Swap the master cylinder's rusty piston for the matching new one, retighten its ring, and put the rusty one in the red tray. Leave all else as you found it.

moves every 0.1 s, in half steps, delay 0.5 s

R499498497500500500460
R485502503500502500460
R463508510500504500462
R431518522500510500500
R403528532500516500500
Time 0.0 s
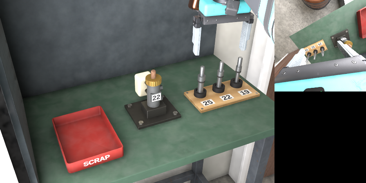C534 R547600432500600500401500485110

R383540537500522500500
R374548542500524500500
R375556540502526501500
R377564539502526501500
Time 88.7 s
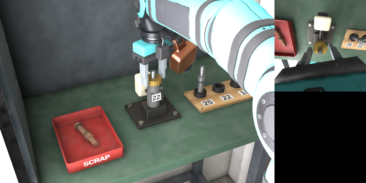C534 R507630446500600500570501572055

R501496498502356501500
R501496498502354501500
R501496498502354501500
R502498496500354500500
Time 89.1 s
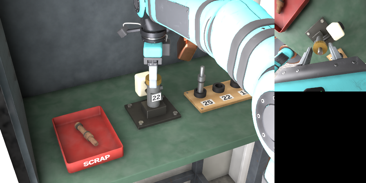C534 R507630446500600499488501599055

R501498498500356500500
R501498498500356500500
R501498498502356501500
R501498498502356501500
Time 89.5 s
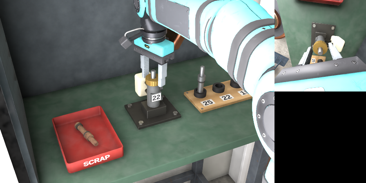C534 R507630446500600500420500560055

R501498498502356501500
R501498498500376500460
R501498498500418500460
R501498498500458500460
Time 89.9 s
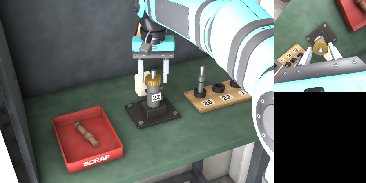C534 R507630446500600499400500493055

R501496498500486500490
R501496498500516500490
R501498498500560500490
R501498498500600500500
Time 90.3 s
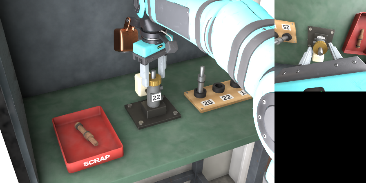C534 R507630446500600500432500427045

R501498498500626500500
R501498498500634500500
R501498498500636500500
R501498498500638500500
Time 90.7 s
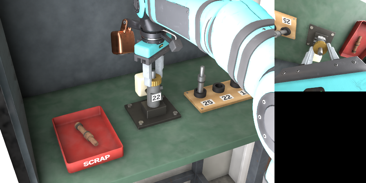C534 R507630446500600500437500422044

R501498498500638500500
R501498498500638500500
R501498498500638500500
R501498498500630500500
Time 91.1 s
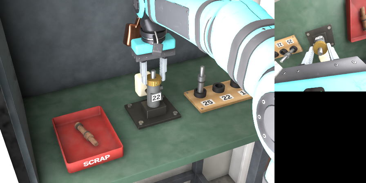C534 R507630446500600500402500478044

R501498498500614500500
R501498498500596500500
R501498498500584500500
R501498498500580500500
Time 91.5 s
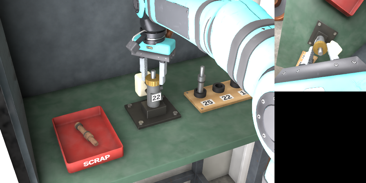C534 R507630446500600500415500552044

R502498496500578500500
R502498496500578500500
R502498496500578500500
R502498496500568500500
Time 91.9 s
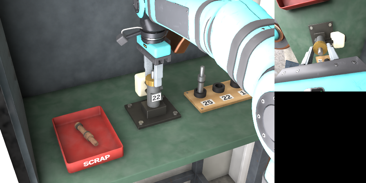C534 R507630446500600500467500594044

R502498496500546500500
hold
hold
hold
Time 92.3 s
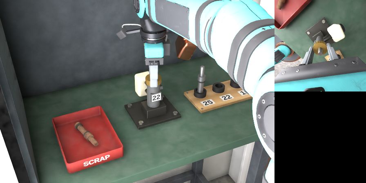C534 R507630446500600500509500600043

hold
R501498498500504500518
hold
hold
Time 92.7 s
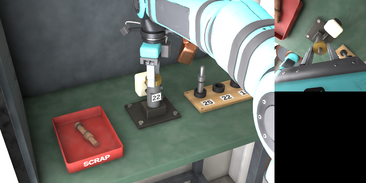C534 R507630446500600500526500596044

hold
R501496498
R501484498
R501470498
R501452498
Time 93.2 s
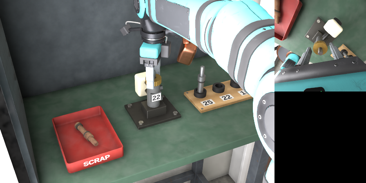C534 R507630446500600500528500596062

R502436496502500501500
R504420488516500504500
R508404477533500511514
R512406461551500516500
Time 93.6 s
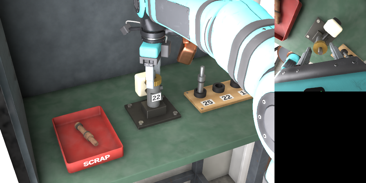C534 R507628446500600500529500596062

R517414448559500518500
R519428438562500519500
R521438430560500519500
R522448428554500517500
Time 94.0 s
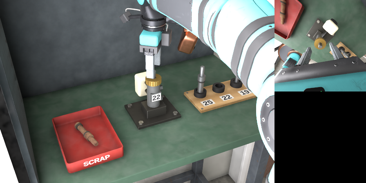C534 R507619446499600504529497596062

R522460433544502515500
R516474452531502510500
hold
R503494490
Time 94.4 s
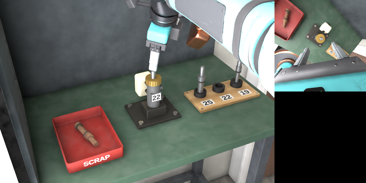C534 R510605436488592538531467589076

hold
hold
hold
hold
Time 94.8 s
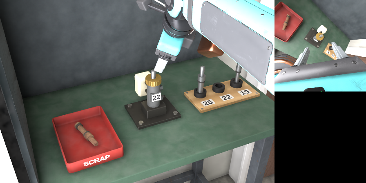C534 R512600428483582555534452581076

hold
hold
hold
hold
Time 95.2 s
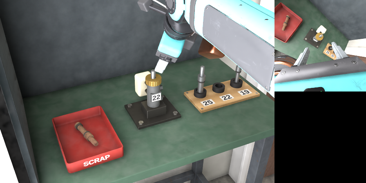C534 R512600428483581556534451580076

hold
hold
hold
hold
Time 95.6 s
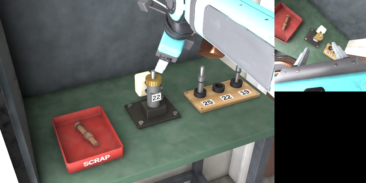C534 R512600428483581556534451580076

done
